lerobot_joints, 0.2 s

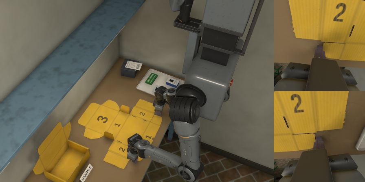R joints -22 -1 -12 97 20 -74 -16, 274 -190 12, 0 0 -100, 12 -99 0, 0. L joints -21 9 -12 98 -13 -74 21, 272 200 12, 0 1 -100, -11 -99 -1, 0. Torso joints 627. Base. Camera -88 1005 1603, 27 -61 -74, -91 -42 2
{"right_j1.pos": -22.2, "right_j2.pos": -0.9, "right_j3.pos": -11.7, "right_j4.pos": 96.6, "right_j5.pos": 20.1, "right_j6.pos": -74.0, "right_j7.pos": -15.6, "right_grip.pos": 0, "left_j1.pos": -21.3, "left_j2.pos": 9.3, "left_j3.pos": -12.1, "left_j4.pos": 97.6, "left_j5.pos": -13.3, "left_j6.pos": -74.3, "left_j7.pos": 21.0, "left_grip.pos": 0, "t1.pos": 627.3, "forward.pos": 0.0, "left.pos": 0.0, "turn_left.pos": 0.0}

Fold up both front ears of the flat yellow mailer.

{"right_j1.pos": -25.5, "right_j2.pos": -2.3, "right_j3.pos": -10.8, "right_j4.pos": 98.9, "right_j5.pos": 18.1, "right_j6.pos": -67.9, "right_j7.pos": -16.0, "right_grip.pos": 0, "left_j1.pos": -23.6, "left_j2.pos": 12.7, "left_j3.pos": -15.5, "left_j4.pos": 100.1, "left_j5.pos": -9.9, "left_j6.pos": -68.9, "left_j7.pos": 22.5, "left_grip.pos": 0, "t1.pos": 626.6, "forward.pos": 0.1, "left.pos": 0.0, "turn_left.pos": 0.0}
